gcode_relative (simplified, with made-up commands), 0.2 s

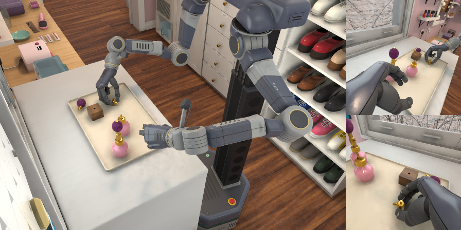R 511 -35 26, -20 49 -85, 92 39 0, 17, tips 15 30 124, 23 63 126, 6 62 126, -10 40 66, -22 39 60. L 413 278 137, -24 -67 -70, -94 34 0, 35, tips 15 -22 124, 23 -72 126, 6 -72 125, -10 -40 66, -21 -39 59. Base. Camera 623 983 936, -25 -67 -70, -95 32 3

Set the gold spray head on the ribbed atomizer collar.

T1 G91 G1 X-0.4 Y0.3 Z0.7 A0.0 B0.0 C0.0 S8.6
T1 M100 (thumb) 0.1 2.3 0.0
T1 M100 (index) 0.0 -5.1 0.0
T1 M100 (middle) 0.0 -4.0 0.1
T2 G91 G1 X0.0 Y0.0 Z0.0 A0.0 B0.0 C0.0 S34.7
